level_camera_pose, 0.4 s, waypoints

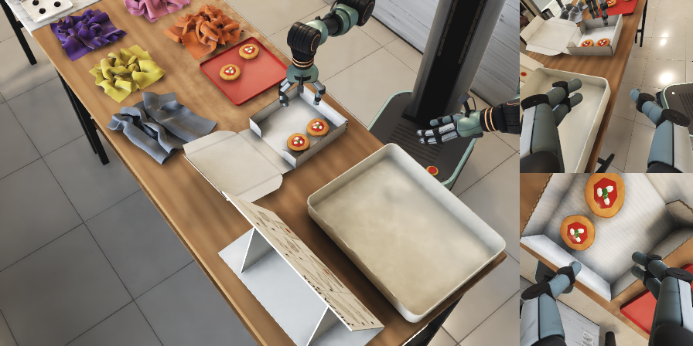R 89 1246 1114, 0 100 -4, -100 0 7, 73, tips 0 -46 145, 12 44 146, -12 45 146. L 426 1178 942, -74 60 31, 56 29 78, 69, tips 0 44 146, 12 -42 146, -12 -43 147. Base. Camera 2133, -2 82 56, 100 3 0
R522812529500600496400500507073t500500500i500500500m500500500 L607795486426560531556529578069t500500500i500500500m500500500 B500500500

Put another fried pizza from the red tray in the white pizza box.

R495811553500600498400500507074t500499500i500501501m500501501 L606795486426560531556529578070
